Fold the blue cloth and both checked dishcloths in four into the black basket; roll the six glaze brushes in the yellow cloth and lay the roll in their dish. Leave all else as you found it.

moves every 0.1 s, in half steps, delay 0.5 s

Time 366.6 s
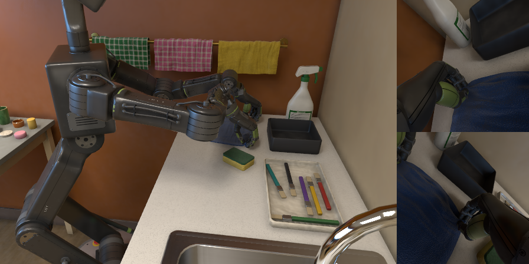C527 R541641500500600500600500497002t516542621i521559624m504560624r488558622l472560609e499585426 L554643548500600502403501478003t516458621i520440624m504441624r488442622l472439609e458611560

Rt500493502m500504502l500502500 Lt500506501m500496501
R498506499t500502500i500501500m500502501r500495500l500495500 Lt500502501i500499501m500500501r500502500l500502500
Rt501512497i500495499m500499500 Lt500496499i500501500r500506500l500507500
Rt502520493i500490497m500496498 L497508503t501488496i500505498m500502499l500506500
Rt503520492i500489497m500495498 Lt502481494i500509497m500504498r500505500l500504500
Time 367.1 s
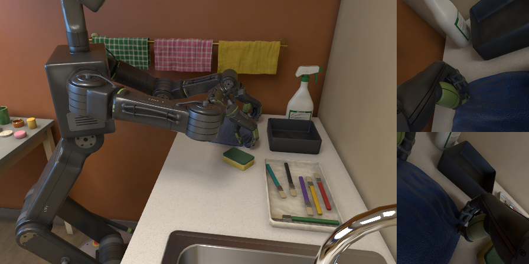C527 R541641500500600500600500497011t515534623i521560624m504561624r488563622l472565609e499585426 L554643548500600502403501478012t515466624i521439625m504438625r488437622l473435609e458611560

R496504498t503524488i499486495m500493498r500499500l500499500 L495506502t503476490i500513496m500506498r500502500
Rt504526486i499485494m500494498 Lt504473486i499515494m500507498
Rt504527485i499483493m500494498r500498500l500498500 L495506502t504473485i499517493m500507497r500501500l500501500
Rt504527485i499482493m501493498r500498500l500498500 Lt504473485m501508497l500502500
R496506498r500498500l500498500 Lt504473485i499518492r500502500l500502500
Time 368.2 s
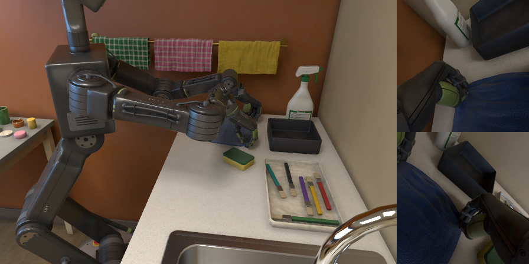C527 R541641500500600500600500497000t515544621i520558624m504557624r488556622l472558609e499585426 L554643548500600502403501478000t516456621i522442624m505442624r488444622l472442609e458611560

Ri500479492m501492497 Lt505472484r500501500
Rr500499500 Lm501509496l500501500
Rt504529483l500499500
Rt503530483m500492496r500498500
Rl501498500 Lt503471484
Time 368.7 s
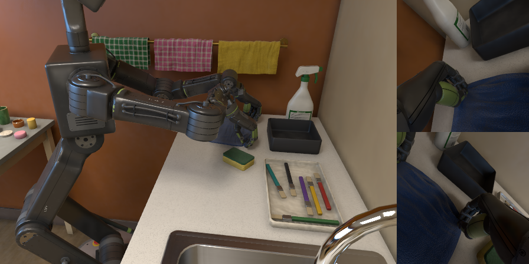C527 R541641500500600500600500497000t515544622i520558625m504556624r488554622l472556609e499585426 L554643547500600502403501478000t515456621i520442625m504442624r488446622l472444609e458611560

R496504500 L495504502
R490492502t503530483 L490492502500500500500i497520491
R486478502498500499500i493480491m501492497 L486480502503498499500m500510496r500501500
R483468503499502497500 L480470504l500501500
R480466504500502496500t503530483r500499500 L479466503501500498500i491516493m500510496
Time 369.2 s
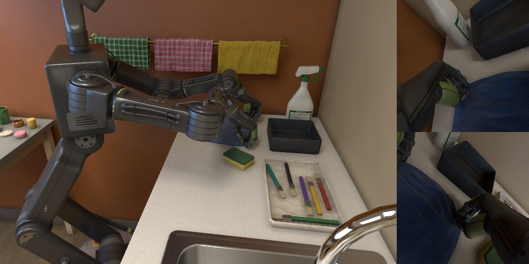C527 R541641500500600500600500496000t518545622i526556625m504554624r488552622l472554609e499585426 L554643548500600502403501477000t517456621i523442625m505442624r488447622l473445609e458611560

R480468506m500491496l500499500 L479466503502498496500t503483490i494508497r500501500l500501500
R480470504499500497500t502531482 L480468504503498497500i495510496
R479470503500500496500 L480470506503498497500i498513494l500501500
R478472505500500496500 L478472505504498495500m501512495r500501500
R475472506500500496500 L474472504504498495500t506483489
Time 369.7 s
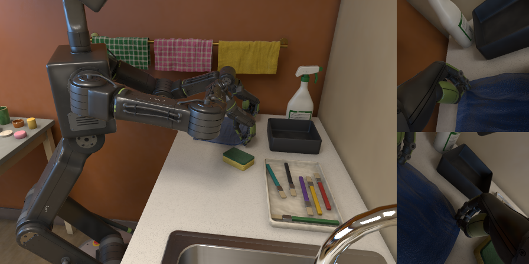C527 R539637501501600500600499496000t518545622i527556625m505554624r488551622l473553609e499583426 L551639548501600503403501477000t517444617i525453621m505442625r488448622l473446609e457612562

R473472507500498496500e502486505 L472474505503500497500
R473474505498498495500e502486505 L471476506504500495500
R472480505498500495500e503488508 L471478506504498495500e490498526
R471482506501500494500 L471482506504498495500e491494533
R468484507501500494500 L471484506504498495500e488498530
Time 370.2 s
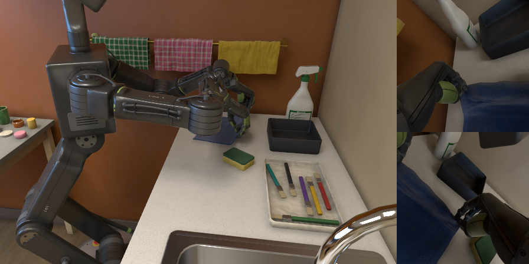C527 R533629502505600499600495496000t518546622i527556626m504554624r488550622l473552609e500580426 L546631549505600506403506475000t512444617i519451623m502443625r488449622l473447609e455614565

R468486507499500493500 L469486506504498495500e488498530
R466486507499500493500 L466488507504498495500e487496534
R464490508500500496500 L465488508504498495500e483502527
R468492507500500496500 L468490507504498495500e485506518
R480496504 L481496502
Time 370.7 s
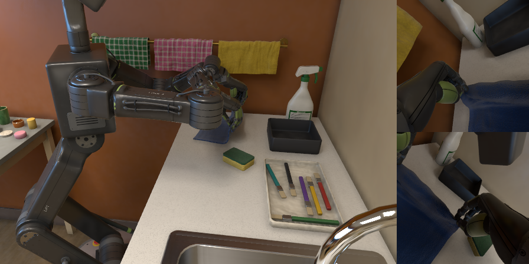C527 R526623503511599499599489496000t518546622i527556626m504554624r488550622l473552609e500577427 L539625551509599511404512474000t512444617i519451623m501443625r488449622l473447609e452615571

hold
hold
hold
hold
hold
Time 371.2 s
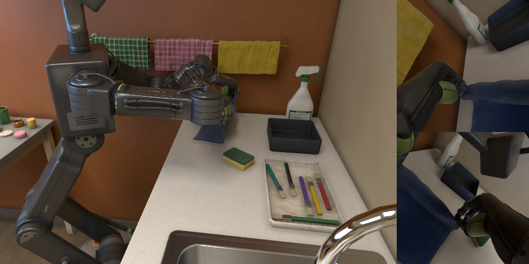C527 R518621506516599499599484496000t518546622i527556626m504554624r488550622l473552609e500576431 L531623553513598515405517473000t512444617i519451623m501443625r488449622l473447609e447615579

R499498497
hold
hold
hold
Le499514482
Le498532457
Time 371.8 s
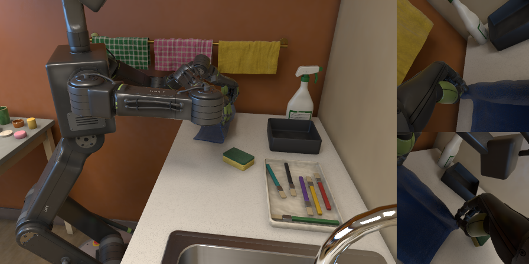C527 R518621506516599499599484496000t518546622i527556626m504554624r488550622l473552609e501576432 L531623553513598515405517473000t512444617i519451623m501443625r488449622l473447609e447616579

L497498501e497540444
Le498538437
Le498532433
Le497528430
L497500501e498520442
Le499510469
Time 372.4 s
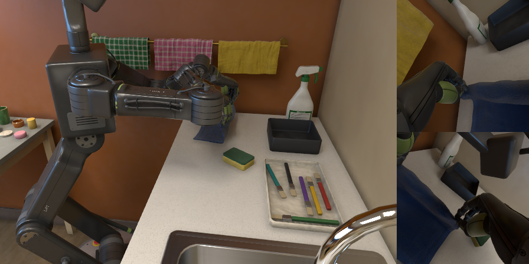C527 R518621505516599499599484496000t518546622i527556626m504554624r488550622l473552609e501576431 L531623553513598515405517473000t512444617i519451623m501443625r488449622l473447609e447619574

hold
hold
hold
B496502500
B486509500
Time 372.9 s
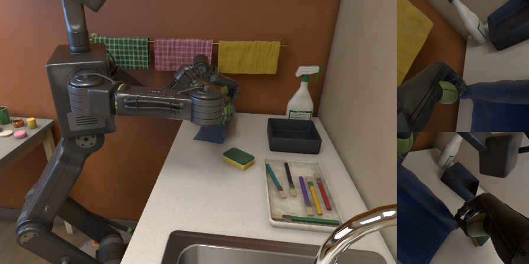C527 R518621505516599499599484496000t518546622i527556626m504554624r488550622l473552609e501576431 L531623553513598515405517473000t512444617i519451623m501443625r488449622l473447609e446627557

B473516500
R485492504499500497500 B465521500
B466520500
B475515500
hold
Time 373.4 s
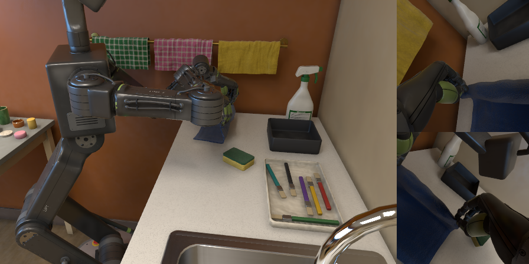C527 R518621505516599499599484496000t518546622i527556626m504554624r488550622l473552609e500576431 L530623553513598515405516473000t512444617i519451623m501443625r488449622l473447609e445628556

hold
hold
hold
hold
hold
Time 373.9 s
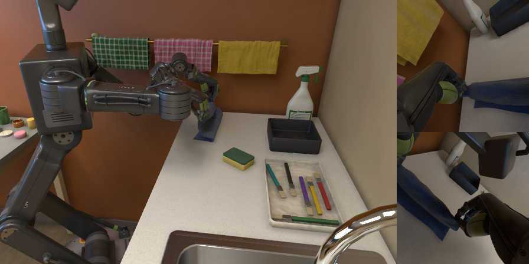C527 R496620511518598499598482496000t518546622i527556626m504554624r488550622l473552609e482576436 L509622558514598515405518473000t512444617i519451623m501443625r488449622l473447609e427628561

hold
R500498500
hold
hold
L497498501
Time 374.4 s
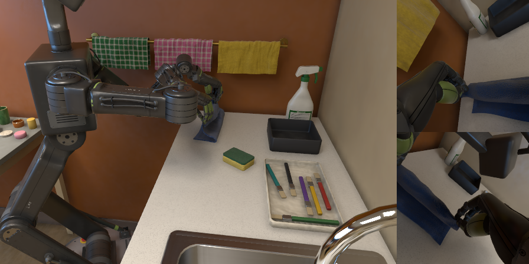C527 R500621510516599499599484496000t518546622i527556626m504554624r488550622l473552609e482576436 L513623557513598515405517473000t512444617i519451623m501443625r488449622l473447609e428628560

R493504501498498495500 L492504503498500495500
R490510502496496489500 L491510505496500489500e479518517
R490514502497496488500 L491514505493498486500e475518526
R492516503497496488500 L493514506492498488500e474518523
R493516501497496488500 L493516506494500489500e474516519
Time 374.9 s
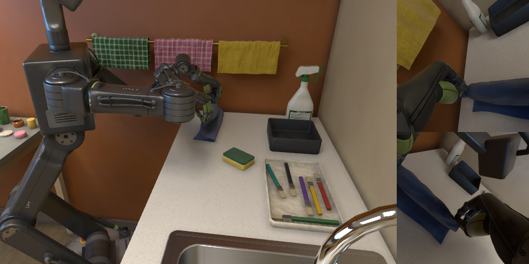C527 R500621510516599499599484496000t518546622i527556626m504554624r488550622l473552609e482576436 L513623557513598515405517473000t512444617i519451623m501443625r488449622l473447609e428628561

R491516500496494489500 L493514506494500489500e471516520
R491516500496494489500i492479490 L493514506492500488500e470516522
R491514500498496490500 L492512503494500489500e474514519
R494508499499498493500 L495508502497500492500e483510512
hold
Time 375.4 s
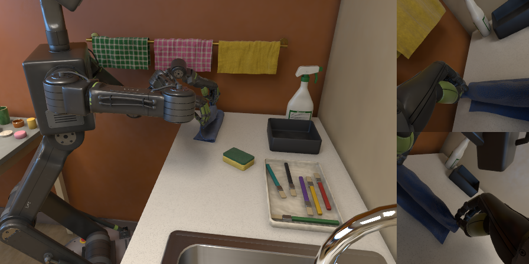C527 R499625510526596497597474500000t518546622i527556626m504554624r488550622l473552609e482578438 L511626558522597510407524472000t512444617i519451623m501443625r488449622l473447609e422632565

Ri494478490
L499498502
hold
hold
Ll500501500
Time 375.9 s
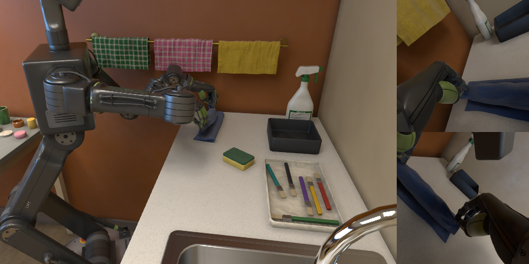C527 R498628511534594496594466504000t517546622i526557626m504554624r488550622l473552609e482580440 L511630559531595506410532471000t512444617i519451623m501443625r488449622l473447609e415636569

hold
R501500498499500497500 L501500503501498498500
R505508498500500491500 L505506502502500492500e489504510
R508514497501500487500 L508512502501500487500e483506518
R510514498502500486500 L508514502500500485500e481506518
R510514498500500485500 L508516502502500486500e479506517
R510514498500498485500 L510514502502500486500e482504516
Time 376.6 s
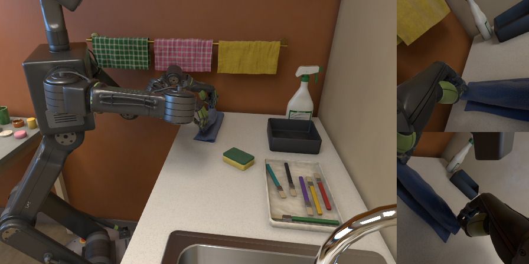C527 R498628511534594496594466504000t515547622i521558626m504554624r488550622l473552609e482580440 L511630558531595506410532471000t512444617i519451623m501443625r488449622l473448609e415636570

R510514498502498486500 L510514502502500486500e484504515
R510514498502500486500i499476489 L509514500502500486500e485504513
R507510499501500489500 L506512501501500489500e489502510
R503504499 Le494500504
L499498502501500498500
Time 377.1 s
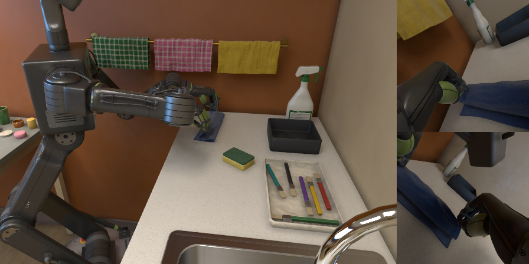C527 R501632511546589497589454505000t515547622i521558626m504554624r488550622l473552609e482582441 L514634558542590506414542471000t512444617i519451623m501443625r488449622l473448609e411638573

hold
L500498500
Rt504525486i499479491m501494497r500501500l499502500 Lt507487492i501510495m503509496r500499500l499498500
Rt502507496i500492496m500503499r499509500l498509501 Lt505504500i501499499m502500498r499491500l499494500
Rt500485502i498507499m500512501r500516500l499513500 Lt503525506i501486502m501491500r500487500l499485500
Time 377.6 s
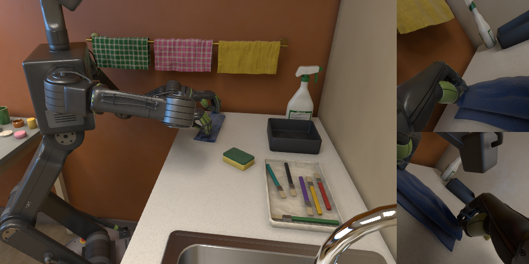C527 R504635511553585499584447505000t515547622i521558626m504554624r488550622l473552609e482585441 L516637558550586507418550472000t512444617i519451623m501443625r488449622l473448609e407638576

Rt498477502i497512499m500514500r500518500l500513500 Lt502531508i501481503m502488501r500483500l500483500
Rt499474503i498512500m500513501l501509499 Lt502538509i501477504m502486502
Rt499486501i499507500m500506500l501508500 Li500485502m502493500l501493500
R498498499t500496500m500501500 Lt501507500i499496500m500498499
Rt500501500i500499500 Lt500498500m500501500
hold
